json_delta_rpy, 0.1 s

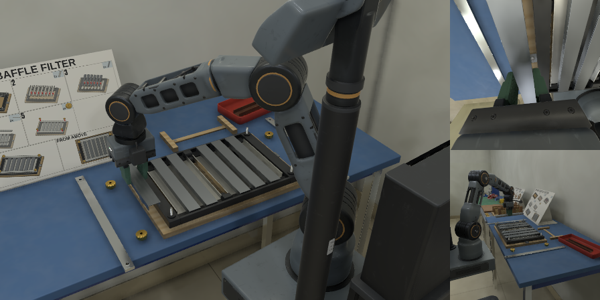R 421 275 88, 2 0 -100, -9 -100 0, 29. Base. Camera -436 638 766, 67 -49 -56, -59 -81 1

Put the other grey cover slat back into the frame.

{"arm": {"position": {"x": -2.5, "y": -26.7, "z": 0.0}, "rotation": {"roll": 0.2, "pitch": -0.2, "yaw": 0.0}, "grip": 0.01}}
